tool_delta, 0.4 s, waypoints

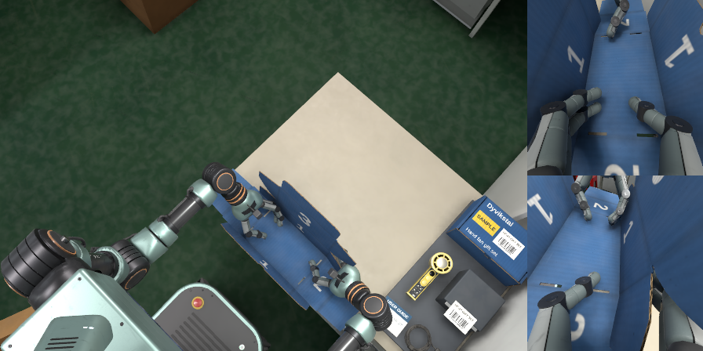R 157 1385 177, -49 57 65, 62 -30 73, 40, tips 0 -30 146, 12 28 147, -12 28 147. L 18 1393 257, 57 71 -42, -71 15 -69, 37, tips 0 28 145, 12 -27 146, -12 -27 146. Base. Camera 2234, 0 96 28, 100 0 0

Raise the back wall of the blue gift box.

R490495508500500498497t500500500i500494499m500500500 L483503466497510495503t500502500i500498500m500499500
